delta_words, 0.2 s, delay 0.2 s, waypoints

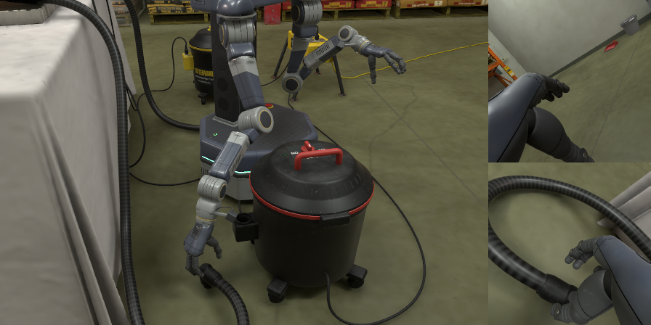R -116 885 857, 25 97 6, -70 22 -68, 62, tips 15 8 124, 23 86 126, 6 85 125, -10 40 66, -21 39 60. L 530 516 1450, 33 83 -45, -54 56 63, 96, tips 15 12 123, 21 -106 124, 4 -106 125, -13 -107 122, -28 -104 102. Camera 1015, -1 52 85, 100 1 0

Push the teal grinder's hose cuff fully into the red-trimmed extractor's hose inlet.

R right 10 down 50 tipright 1 close 1t500500500i500500500m500500500l501500500 L right 1
